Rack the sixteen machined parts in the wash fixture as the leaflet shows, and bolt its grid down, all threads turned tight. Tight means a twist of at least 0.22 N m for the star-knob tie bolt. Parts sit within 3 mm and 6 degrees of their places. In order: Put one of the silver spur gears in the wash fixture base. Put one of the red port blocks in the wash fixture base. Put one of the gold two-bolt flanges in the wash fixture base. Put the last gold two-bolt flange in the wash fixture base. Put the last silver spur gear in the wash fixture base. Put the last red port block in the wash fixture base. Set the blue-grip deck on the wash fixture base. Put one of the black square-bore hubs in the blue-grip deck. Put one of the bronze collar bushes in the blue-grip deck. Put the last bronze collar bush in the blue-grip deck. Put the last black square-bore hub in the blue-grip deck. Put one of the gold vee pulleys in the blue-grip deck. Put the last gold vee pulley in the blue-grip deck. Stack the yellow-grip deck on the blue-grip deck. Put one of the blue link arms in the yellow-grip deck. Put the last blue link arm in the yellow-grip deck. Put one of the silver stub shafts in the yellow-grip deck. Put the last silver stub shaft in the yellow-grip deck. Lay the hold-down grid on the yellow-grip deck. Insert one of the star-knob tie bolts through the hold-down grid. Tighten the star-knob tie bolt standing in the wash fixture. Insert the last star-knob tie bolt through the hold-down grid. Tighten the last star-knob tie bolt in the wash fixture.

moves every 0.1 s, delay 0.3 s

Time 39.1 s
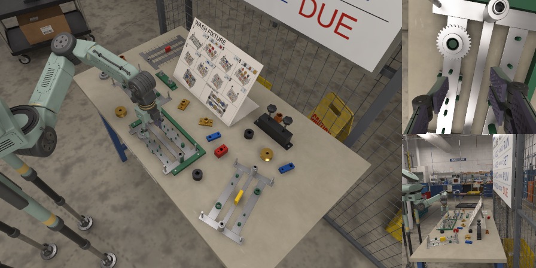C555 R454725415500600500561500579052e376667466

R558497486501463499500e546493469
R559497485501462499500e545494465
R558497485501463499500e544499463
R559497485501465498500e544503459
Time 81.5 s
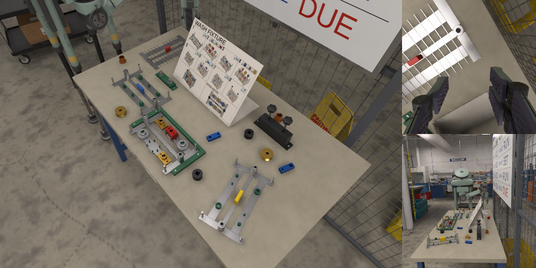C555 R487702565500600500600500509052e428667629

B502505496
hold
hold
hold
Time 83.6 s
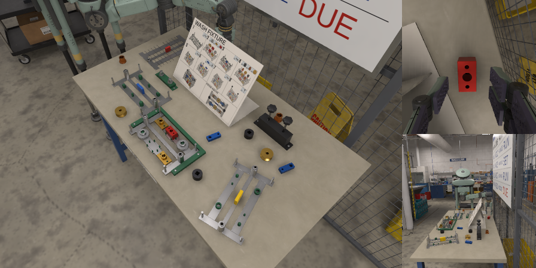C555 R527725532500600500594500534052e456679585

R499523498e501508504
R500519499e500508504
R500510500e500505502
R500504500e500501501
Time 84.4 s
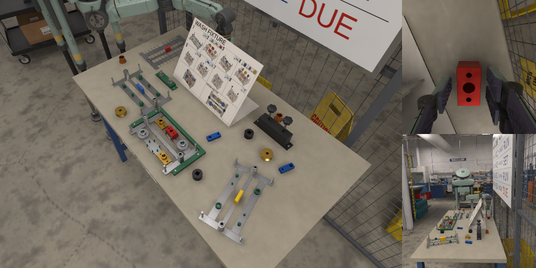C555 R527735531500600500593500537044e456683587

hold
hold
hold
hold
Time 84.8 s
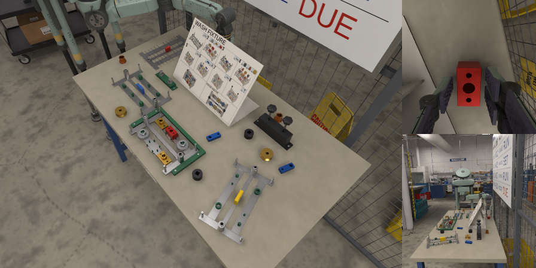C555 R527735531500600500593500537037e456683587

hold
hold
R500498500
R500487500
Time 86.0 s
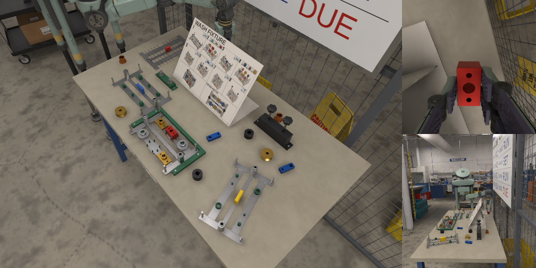C555 R527716531500600500593500537028e455675583

R500500500
hold
B500498502
B499494505
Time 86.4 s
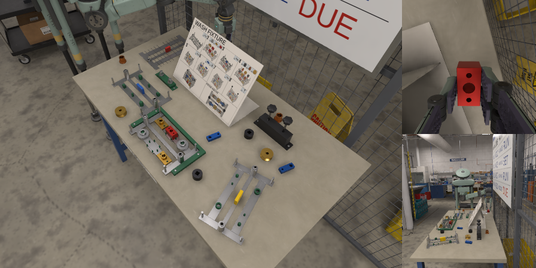C555 R527713531500600500593500537028e455672582

B498490508
B497487511
B497483514
B496479517
B496476520
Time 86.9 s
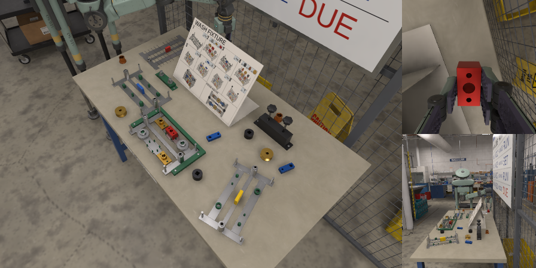C555 R526713533500600500593500538028e453672582

B495473522
B495470525
B494467528
B494465529
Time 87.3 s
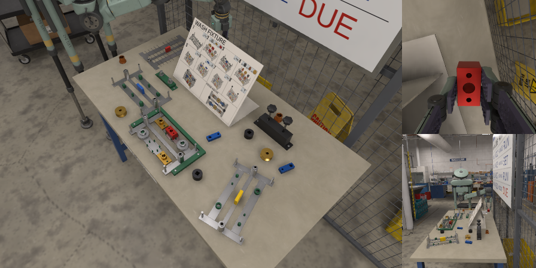C555 R522713538500600500590500543028e447672584

B494463531
B493461533
B493459534
B493457536
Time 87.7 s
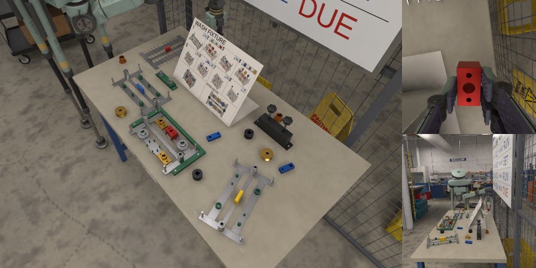C555 R516713546500600500587500550028e437672585

B493457535
B493456536
B493455537
B493456537
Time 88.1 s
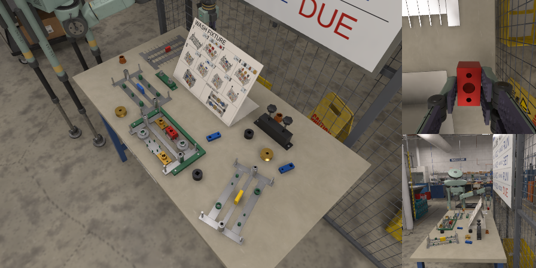C555 R507712555500600500581500559028e425672586

B493458536
B493459535
B493459534
B493461532
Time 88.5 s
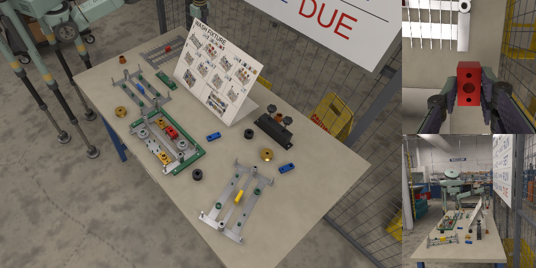C555 R497712564500600500574500568028e412672585

B493461532
B494464530
B494466528
B495470526
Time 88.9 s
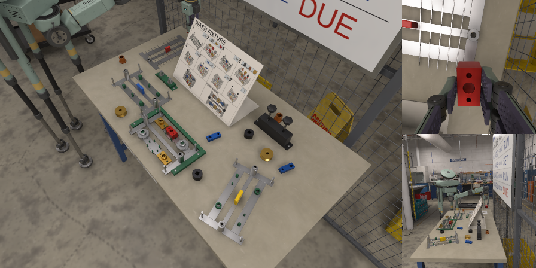C555 R487713571500600500566500575028e399672584

B495473523
B496476520
B496480516
B497483514
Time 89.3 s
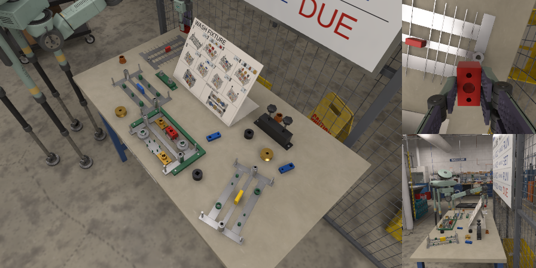C555 R477713576500600500559500580028e389672581

B498487511
B498490509
B499494505
hold
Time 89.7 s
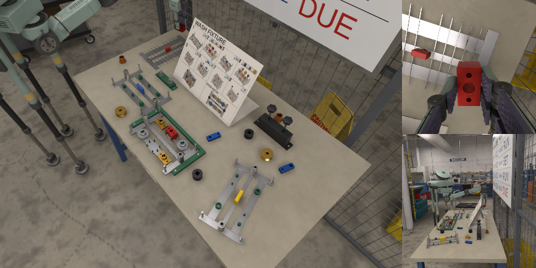C555 R471713579500600500555500584028e383672579

B500498501
B500496503
B500493506
B500490508
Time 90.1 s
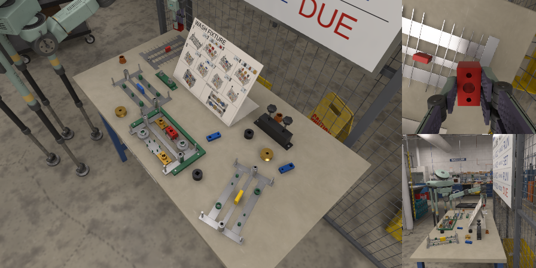C555 R470712580500600500554500584028e382672578

B500487509
B500485511
B500482513
B500480515
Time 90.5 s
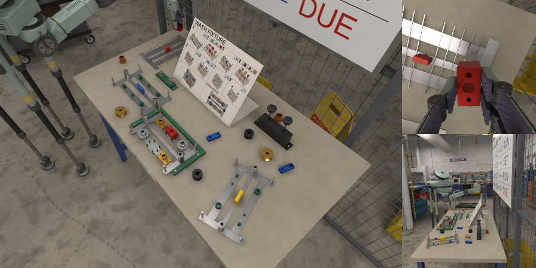C555 R468713581500600500552500585028e380672577

B500478517
B500475519
B501473520
B501471522
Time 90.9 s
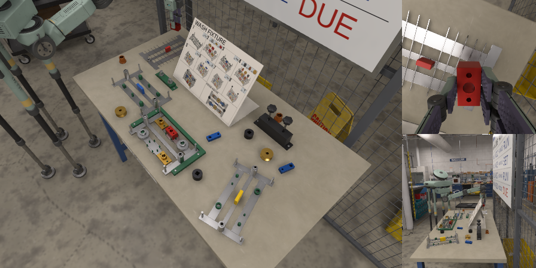C555 R465713581500600500549500587028e377672574

B501469524
B501467526
B501465527
B501463528
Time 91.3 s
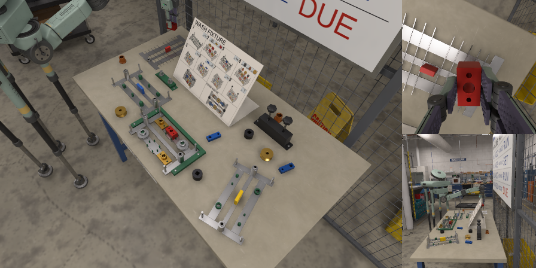C555 R460713582500600500543500590028e373672570

B501462529
B501460530
B501459531
B501458532
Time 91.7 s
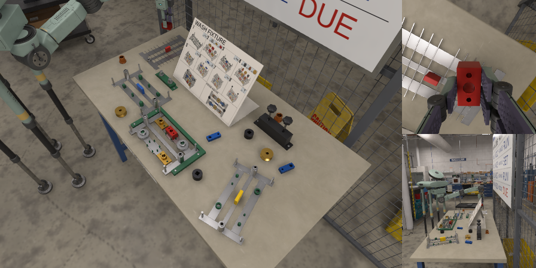C555 R453713583500600500536500593028e367672564

B501457533
B502456534
B502456533
B501455534
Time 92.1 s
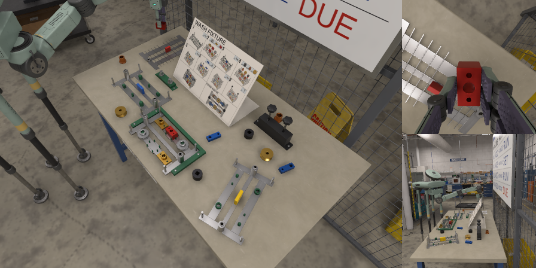C555 R445713583500600500527500596028e361672556

B501456534
B502456534
B502456534
B501456533
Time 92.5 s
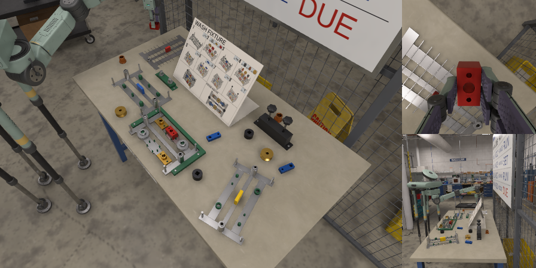C555 R436713583500600500516500599028e356672547

B501456533
B501457533
B502456533
B502457533
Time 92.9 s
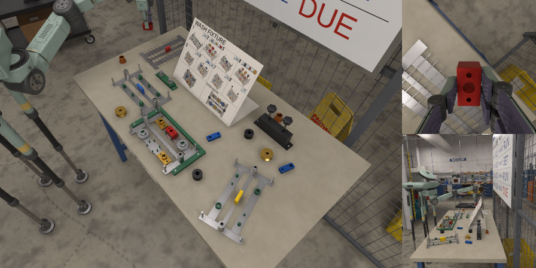C555 R427713581500600500506500600028e351672537

B501459532
B501460530
B501462529
B501463528
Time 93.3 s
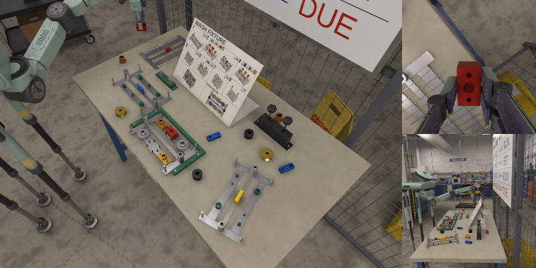C555 R419713579500600500496500600028e348672527

B501465526
B501466526
B501469525
B500471523
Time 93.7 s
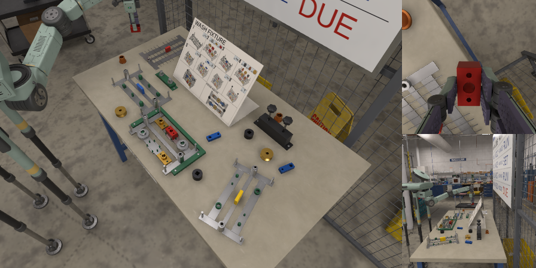C555 R412713576500600500487500599028e346672518

B500473520
B500474519
B501476518
B501479516
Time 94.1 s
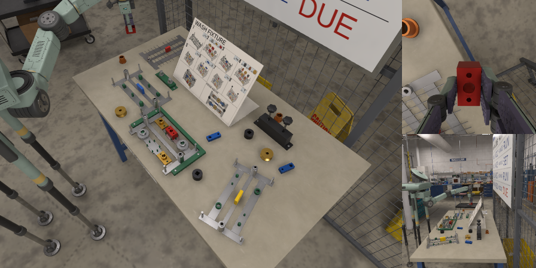C555 R406713573500600500479500598028e344672510

B500482513
B500485512
B500487510
B500489508
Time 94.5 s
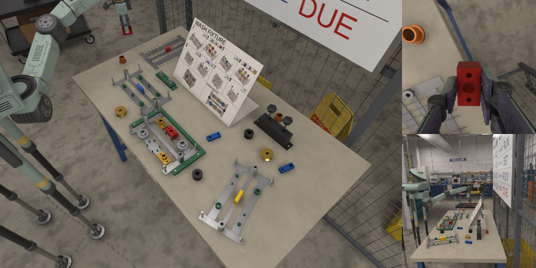C555 R402713571500600500474500596028e344672505

B500492506
B500495504
hold
hold
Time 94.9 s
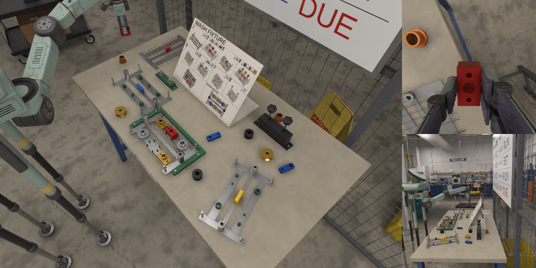C555 R400713569500600500471500596028e344672501

R505500483500502500500
R511500464500505500500
R515499450500508500500e471496496
R518499441499509500500e475495495
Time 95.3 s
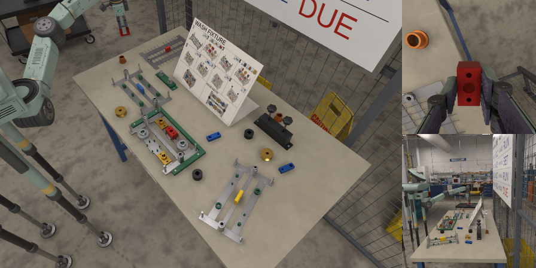C555 R399713569500600500470500595028e344672501

R519499436498511500500e482496496
R519499435498512500500e488497497
R519499435499513500500e493497498
R519500437499513500500e498498499
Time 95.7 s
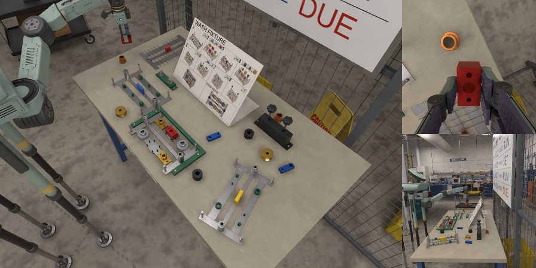C555 R406713549500600502480498598028e332671499

R519500437498514500500e504497500
R520500436498515500500e509496500
R520499435499515500500e514496501
R520499436499515500500e518496502
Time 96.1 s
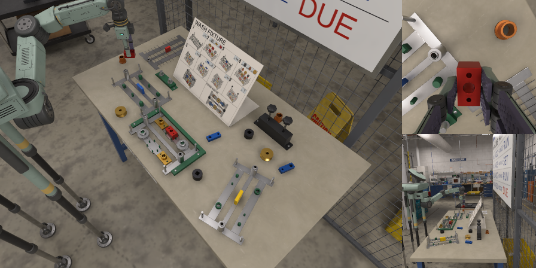C555 R414713520500600502499498600028e328669498

R520499437499515500500e523495502
R520500435499516500500e529495501
R520500435499516500500e533495500
R520500435499515500500e538493498
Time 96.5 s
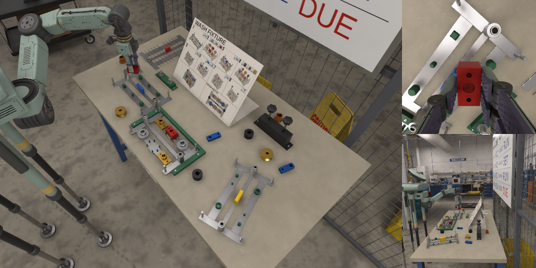C555 R422713493500600501521499598028e334667498

R520501436499515500500e543492495
R520503437499515499500e545494493
R520505435499514499500
R519506436499513500500e557509490
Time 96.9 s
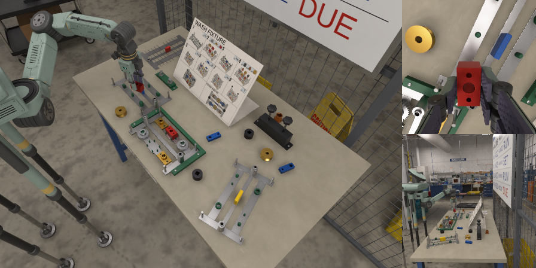C555 R431713464499600501544500590028e348664498

R519507437499512500500e560512485
R520508438500512500500e557504478
R519512438500511499500e554500472
R517517443499510499500e547502472
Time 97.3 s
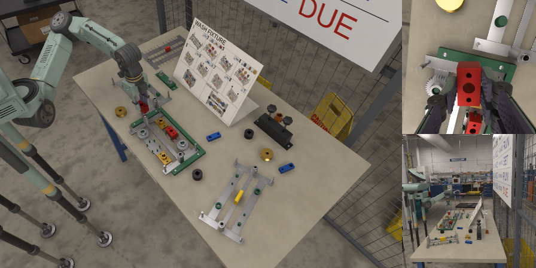C555 R439715436500600500562500578028e371663494

R512522460499507499500e533507480
R507525479499504499500e519510490
R503516493499502500500
hold
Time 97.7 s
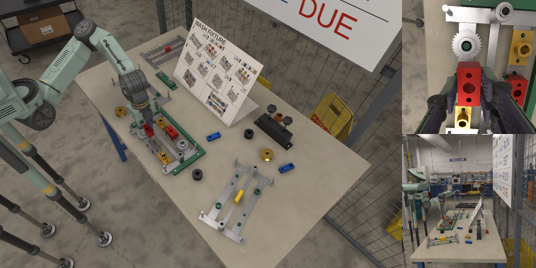C555 R447720410499600501574500567028e395665482

R500500500
hold
hold
R502501502
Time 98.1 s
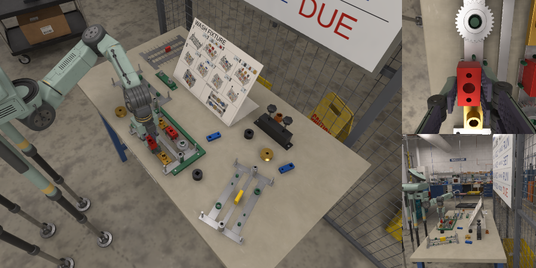C555 R449727404500600500577500564028e400668480

R503503503500499499500
R504504503
R503504502
R501504500
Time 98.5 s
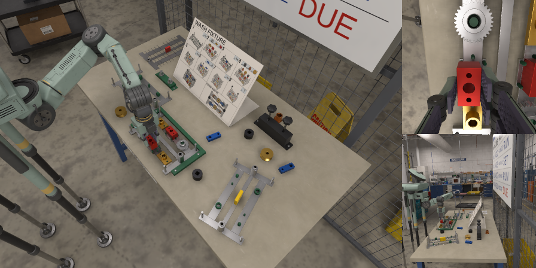C555 R450728404500600500577500564028e400668480

R500505500
R500505500
R500505500
R500505500
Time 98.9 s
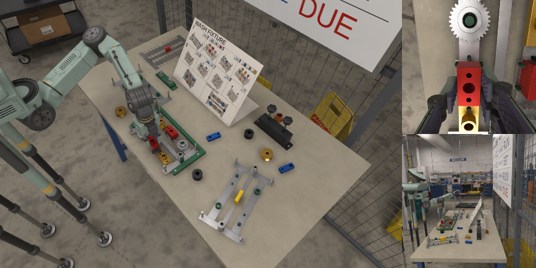C555 R451730405500600500576500565028e400669480

R500505500
R500505500
hold
hold
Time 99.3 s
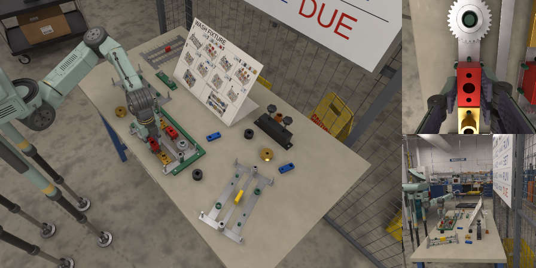C555 R451732405501600500576500565028e401670481

R500501500500500500524
hold
hold
hold
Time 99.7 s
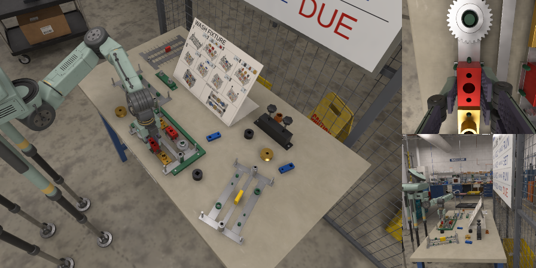C555 R451733405500600500576500565028e401671480

hold
hold
R500495501
R499483504e494491501
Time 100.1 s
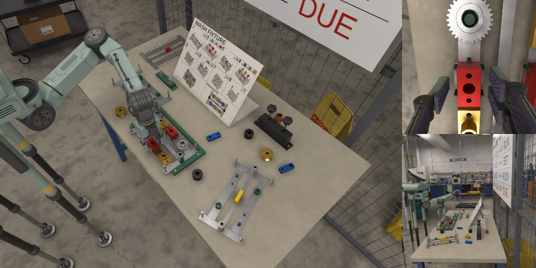C555 R451733405500600500576500565052e401671480

R496476513e486489507
R491479532e472494518
R486486549500500501500e460500526
R484491556e454504528
